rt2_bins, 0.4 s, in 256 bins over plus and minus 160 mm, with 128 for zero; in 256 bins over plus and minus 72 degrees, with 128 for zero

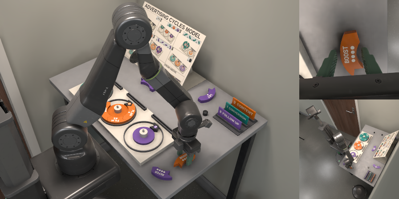R 379 -248 21, 0 0 -100, -11 -99 0, 46. Base. Camera -210 -767 1040, 46 57 -68, 77 -63 0

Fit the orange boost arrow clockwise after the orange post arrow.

0 128 128 128 128 128 128 207 128 128 128
